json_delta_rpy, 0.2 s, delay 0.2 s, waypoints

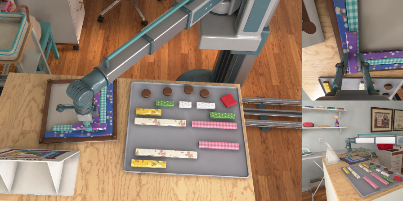R 616 646 62, -1 0 -100, 4 -100 0, 27. Camera 373 1256 1220, -1 -54 -84, -100 -3 3

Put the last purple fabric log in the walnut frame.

{"arm": {"position": {"x": 68.8, "y": -36.0, "z": -2.8}, "rotation": {"roll": -0.4, "pitch": -0.4, "yaw": 2.5}, "grip": 0.18}}
